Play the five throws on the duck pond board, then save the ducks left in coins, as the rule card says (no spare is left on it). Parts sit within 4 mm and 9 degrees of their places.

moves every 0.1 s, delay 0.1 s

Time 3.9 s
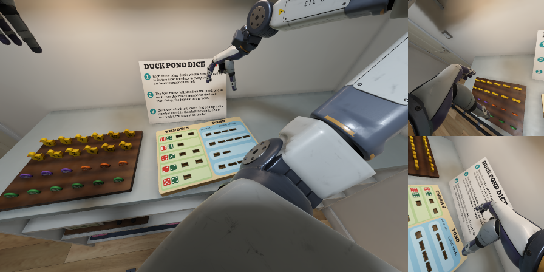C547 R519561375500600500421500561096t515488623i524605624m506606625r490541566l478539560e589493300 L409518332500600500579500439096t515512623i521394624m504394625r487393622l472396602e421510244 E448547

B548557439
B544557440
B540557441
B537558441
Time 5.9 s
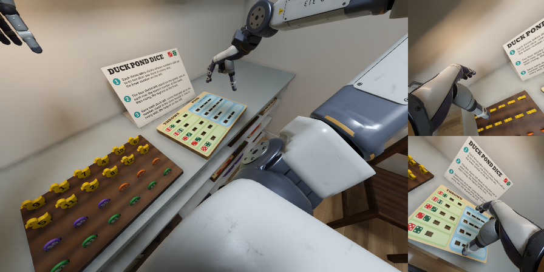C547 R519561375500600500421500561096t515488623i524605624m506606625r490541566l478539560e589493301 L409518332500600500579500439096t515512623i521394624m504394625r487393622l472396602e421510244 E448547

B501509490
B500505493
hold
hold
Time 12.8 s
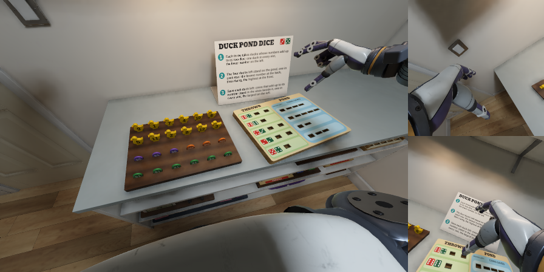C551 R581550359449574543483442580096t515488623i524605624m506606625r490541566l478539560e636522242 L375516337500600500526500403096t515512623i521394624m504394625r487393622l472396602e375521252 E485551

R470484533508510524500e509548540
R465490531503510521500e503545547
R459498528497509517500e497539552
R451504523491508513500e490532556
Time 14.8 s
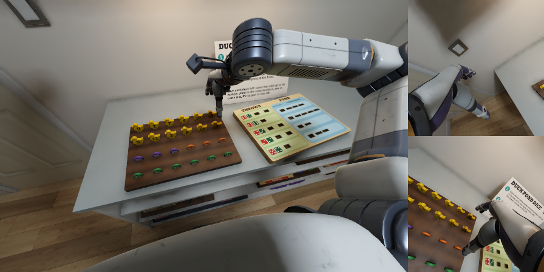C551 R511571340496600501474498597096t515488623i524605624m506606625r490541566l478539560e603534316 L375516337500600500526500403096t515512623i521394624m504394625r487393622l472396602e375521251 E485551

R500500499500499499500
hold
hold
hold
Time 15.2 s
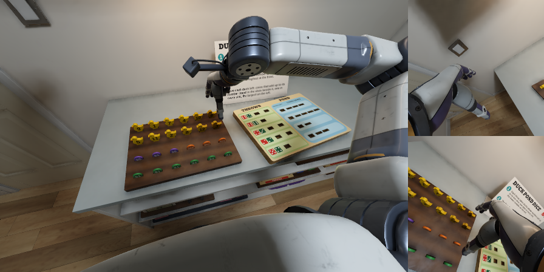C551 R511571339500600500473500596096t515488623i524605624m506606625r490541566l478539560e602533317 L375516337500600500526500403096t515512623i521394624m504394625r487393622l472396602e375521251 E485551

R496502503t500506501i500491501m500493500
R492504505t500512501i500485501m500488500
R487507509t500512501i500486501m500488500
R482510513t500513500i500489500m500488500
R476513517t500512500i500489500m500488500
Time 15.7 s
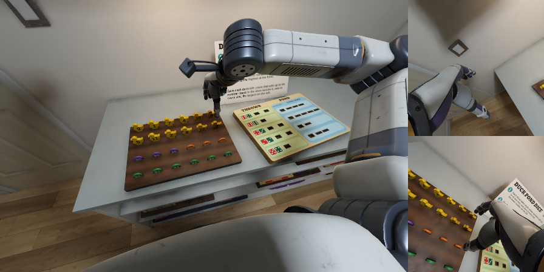C551 R509573340500600500473500596081t515498624i524592626m506596625r490541566l478539560e599533319 L375516337500600500526500403096t515512623i521394624m504394625r487393622l472396602e375521252 E485551

R471514520t500513500i500489500m500488500
R470515521t500513500i500489500m500488500
R470516521t500511500i500490500m500488500
R470517520t500509500i500495500m500495500e469505512
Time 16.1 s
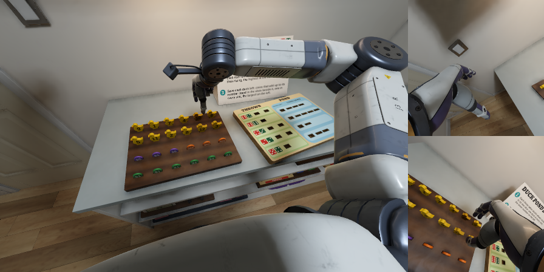C551 R498578348500600500473500596053t515513624i524579626m506582625r490541566l478539560e588536324 L375516337500600500526500403096t515512623i521394624m504394625r487393622l472396602e375521251 E485551

R470517520t500502500i500496500m500495500e471503510
R472520519t500502500m500497500e472507509
R474523518i500497500m500498500
R479526515t500509499i500495499m500495499r500500498l501500498
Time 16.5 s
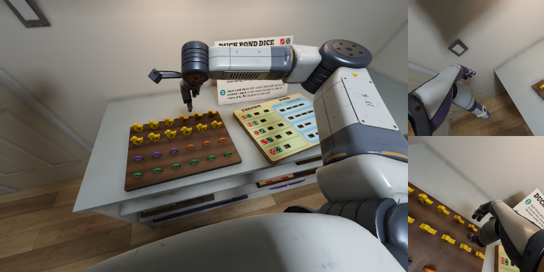C551 R486586356500600500473500596038t515520624i524572626m506574625r490541566l478539560e576538329 L375516337500600500526500403096t515512623i521394624m504394625r487393622l472396602e375521252 E485551

R484527512t500502500i500499500m500498500r500499500l501500500
R490524507i500501500m500499500
R495520504500501500500i500503500r500500501l500500501
R498514501t500498500m500501500
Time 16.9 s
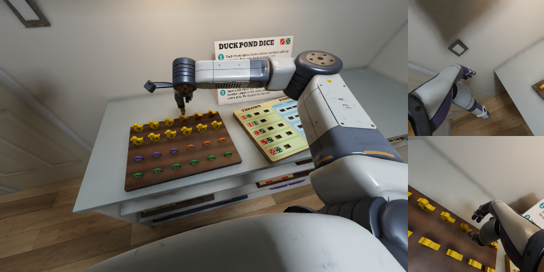C551 R478596361500600500473500596032t515524624i524570625m506571625r490540566l479539559e569544331 L375516337500600500526500403096t515512623i521394624m504394625r487393622l472396602e375521251 E485551

R499507500
hold
hold
R500500500
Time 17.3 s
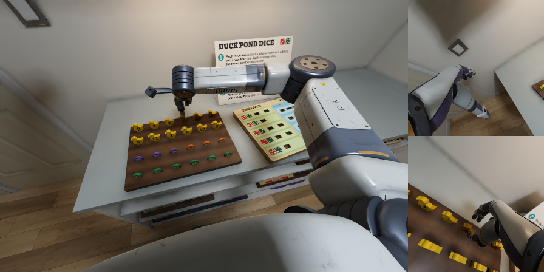C551 R478600362500600500474500596035t515522624i524572625m506571625r490540566l479539560e568546331 L375516337500600500526500403096t515512623i521394624m504394625r487393622l472396602e375521251 E485551

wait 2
R501509501t500505500i500496500m500495500
R501518502
R501523502i500496500m500495500e501508500
R500521501t500504500i500496500m500495500
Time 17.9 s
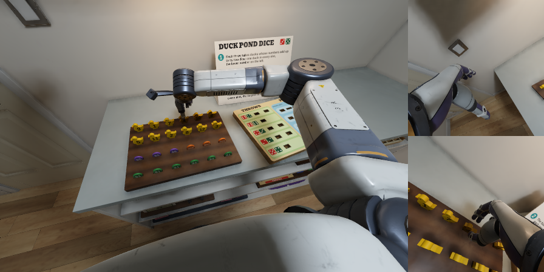C551 R478604362500600500474500596029t515525624i524569625m506568625r490540566l479539560e568548331 L375516337500600500526500403096t515512623i521394624m504394625r487393622l472396602e375521252 E485551

R500516500t500504500i500496500m500495500
R500509499i500496500m500495500
R500504499t500504500i500496500m500495500
R500501500t500504500i500496500m500495500
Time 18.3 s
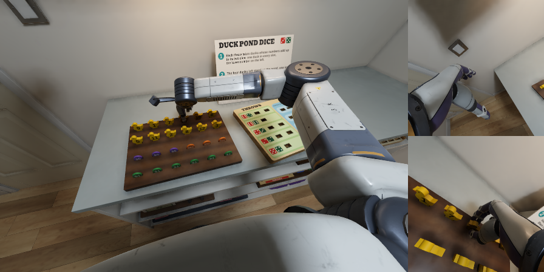C551 R478609362500600500474500596019t515529624i524565625m506562625r490540566l479539560e568550331 L375515337500600500526500403096t515512623i521394624m504394625r487393622l472396602e376520252 E485551

Rt500504500i500496500m500495500
Rt500504500i500495500m500495500
Rt500504500i500495500m500495500
Rt500499500i500495500m500500499
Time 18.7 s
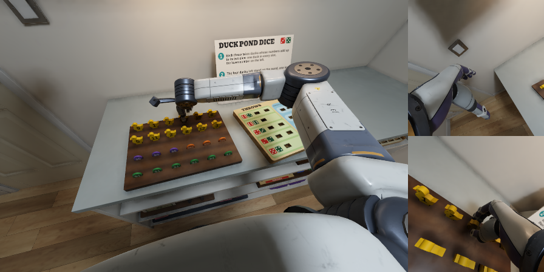C551 R478609362500600500474500596011t515533624i524560625m506557626r490540566l479539560e568550331 L375515337500600500526500403096t515512623i521394624m504394625r487393622l472396602e376520252 E485551

Rt500502499i500499500m500498499
Rt500508498i499498499m500496498r500500499l500500499
Rt501512497m500495498r500500497l501500497
Ri499497499
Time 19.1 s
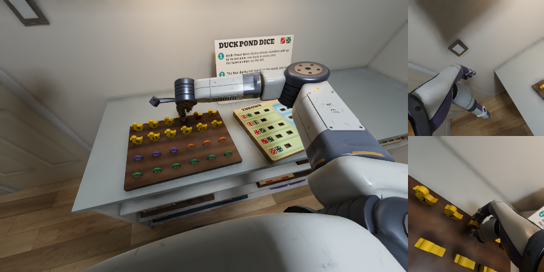C551 R478609362500600500474500596009t515533624i524558626m506556626r490540566l479539559e568550331 L375515337500600500526500403096t515512623i521394624m504394625r487393622l472396602e376520252 E485551

Rm500494498r500500497
R500499500t500509497i499495498r500500497l501500497
R500495500
R500489500r500500497
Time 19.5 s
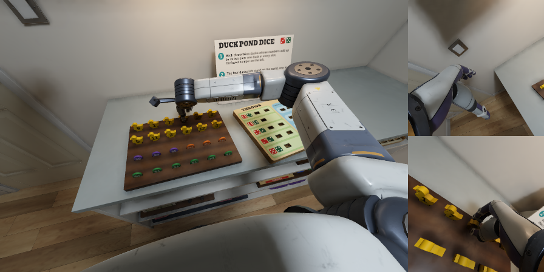C551 R478609362500600500474500596008t515534624i523558626m507556626r490540562l479539556e568550331 L375515337500600500526500403096t515512623i521394624m504394625r487393622l472396602e376520252 E485551

R500480500i500497499r500500497l500500498
R503471500
R516465502500499500500
R531465504500498500500r500501498l500501498e533480492
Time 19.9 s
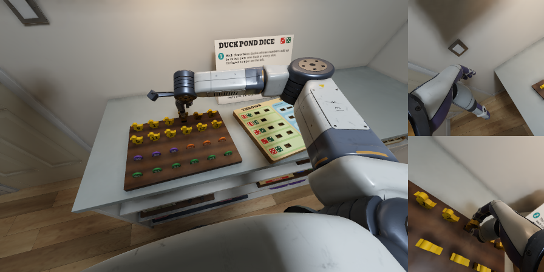C551 R479602362500600500474500596008t515534624i524558625m507556626r490540559l479539553e569546331 L375515337500600500526500403096t515512623i521394624m504394625r487393622l472396602e376520252 E485551

R546476507500498500500
R554487508500498500500
R558496508t501509498r499501499l500501499
R559499509500498500500e552502476
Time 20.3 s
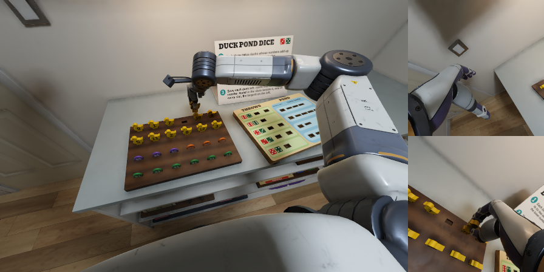C551 R495592365500600500471500596008t515534624i524558625m507556626r490540557l479540552e585542327 L375516337500600500526500403096t515512623i521394624m504394625r487393622l472396602e375521252 E485551

R558501508499498500500e550503473
R559500508499498500500r500502499l500501500e547502470
R558501508500498500500
R559500509500498499500
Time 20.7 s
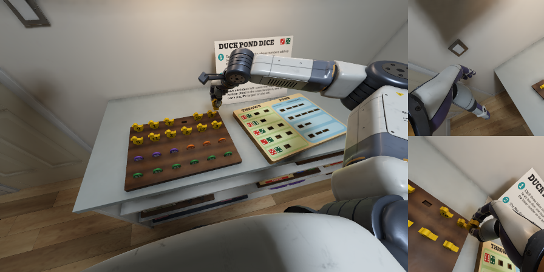C551 R519592368500600500468500595008t516534625i524558625m507556626r490541556l478541551e605544316 L375516337500600500526500403096t515512623i521394624m504394625r487393622l472396602e375521252 E485551

R559500509
R558500508500498500500
R558501508
R557502508500498500500
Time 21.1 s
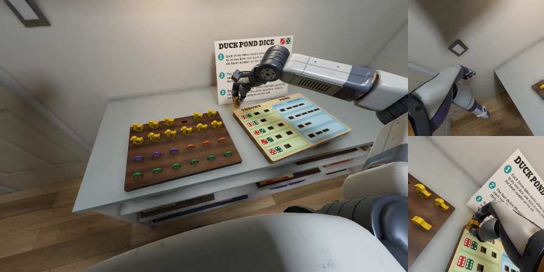C551 R542592372500600500466500594008t516534625i524558625m507556626r490543556l478542551e620546303 L375516337500600500526500403096t515512623i521394624m504394625r487393622l472396602e375521252 E485551

R553508508e519502472
R545517507500498500500
R529523504
R515525502
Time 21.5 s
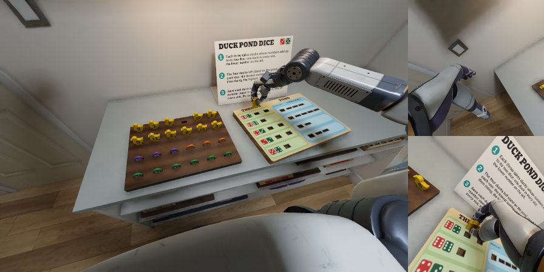C551 R564596375500600500463500593008t516534625i524558625m507556626r490543556l478542551e629548291 L375516337500600500526500403096t515512623i521394624m504394625r487393622l472396602e375521252 E485551

R505518501
R501510500
R500504500
R499501500
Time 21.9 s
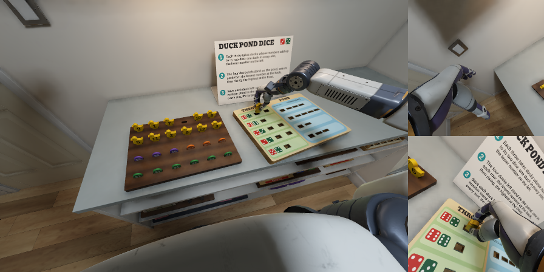C551 R568603375500600500463500593008t516534625i524558625m507556626r490543556l478542551e630550289 L375516337500600500526500403096t515512623i521394624m504394625r487393622l472396602e375521251 E485551

hold
hold
R500500500
R500501500500499500500
R500503501500497500500
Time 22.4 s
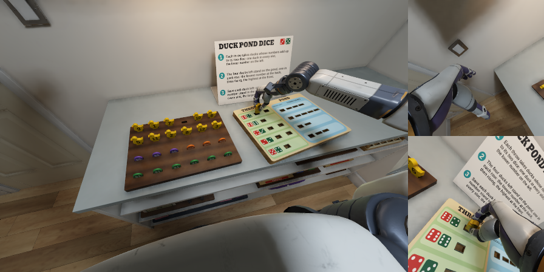C551 R568604376500600500463500593008t516534625i524558625m507556626r490543556l478542551e630550290 L375516337500600500526500403096t515512623i521394624m504394625r487393622l472396602e375521251 E485551

R500505501500495500500
R500507501
R500507500
R500506500
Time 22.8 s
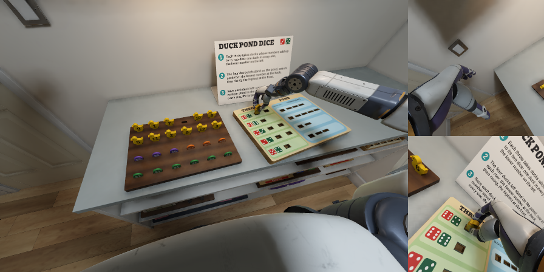C551 R568606376500600500458500591008t516534625i524558625m507556626r490543556l478542551e630551290 L375516337500600500526500403096t515512623i521394624m504394625r487393622l472396602e375521251 E485551

R500505500
R500506500
R500506500
R500505500
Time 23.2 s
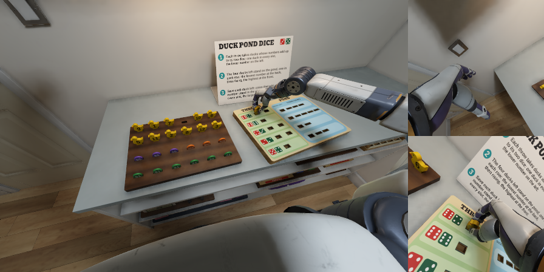C551 R568608376500600500459500591008t516534625i524558625m507556626r490543556l478542551e630551290 L375516337500600500526500403096t515512623i521394624m504394625r487393622l472396602e375521251 E485551

hold
hold
hold
Rt500507498i500498500m499496498
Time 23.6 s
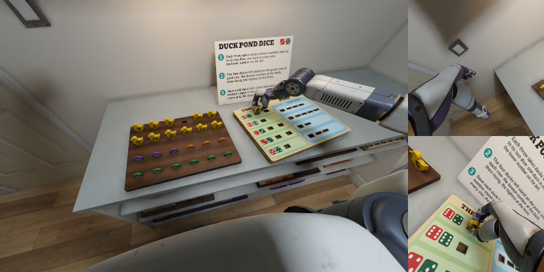C551 R568609376500600500459500591008t516534625i524558625m507556626r490543556l478542551e630551290 L375516337500600500526500403096t515512623i521394624m504394625r487393622l472396602e375521252 E485551

R500500500t500502500i500499500m500499500
Rt500499500i500501500m500501500
R501498501t500497500i500503500m500504500
R501493501t500495500i500506500m500507500
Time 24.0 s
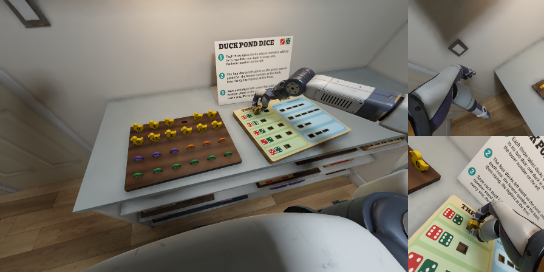C551 R568609376500600500459500591010t516532625i524558626m507557626r490543556l478542551e630551290 L375516337500600500526500403096t515512623i521394624m504394625r487393622l472396602e375521251 E485551

R500487500t500486499i500514500m500517499r500498503l500500503
R497478499t500490500i500511500m500513500r500498507l500499504
R492472499r500499505l501498506
R477475499500501500500t499499500m500502500r500500503l501499503
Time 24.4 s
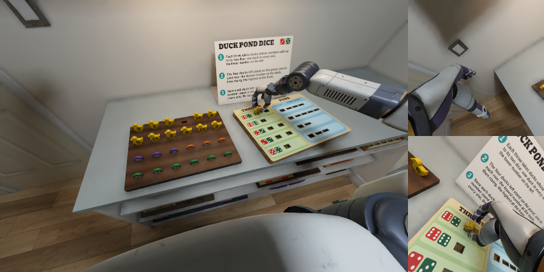C551 R567602376500600500459500591035t516521625i524571626m507572626r490541560l478541554e630551290 L375516337500600500526500403096t515512623i521394624m504394625r487393622l472396602e375521251 E485551

R461483497500502500500r500500502
R449490497500503500500r500500502l500500502e482491526
R447496496500504500500t500501500m500499500r500500502e478492530
R448499496500503500500r500500502
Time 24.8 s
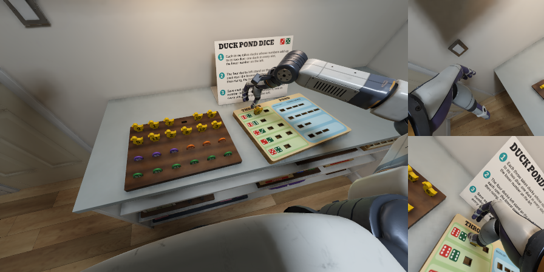C551 R551596375500600500462500592036t515521625i524572626m507572626r490541563l478540557e625548296 L375516337500600500526500403096t515512623i521394624m504394625r487393622l472396602e375521251 E485551

R449501495500503500500r500500502
R448500496500503500500l500499501
R449500496500503500500r500499501
R451502497500503500500e466495528
